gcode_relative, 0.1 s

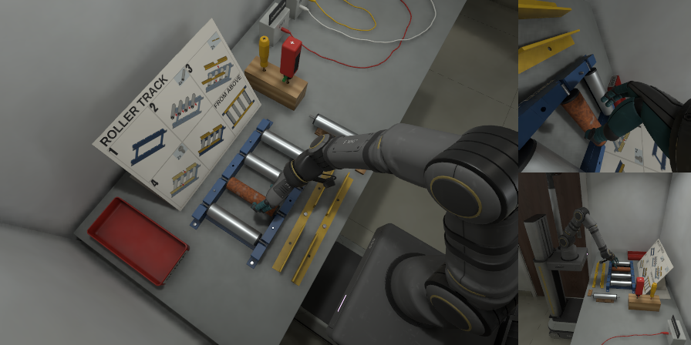R 457 -7 83, 45 2 -89, 8 99 6, 56, tips 13 5 104, 20 73 105, 6 73 105. Base. Camera 356 176 813, 19 -30 -94, -84 -54 0

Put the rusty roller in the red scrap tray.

G91 G1 X1.8 Y2.3 Z0.2 A-1.1 B-0.7 C1.1 S55.8
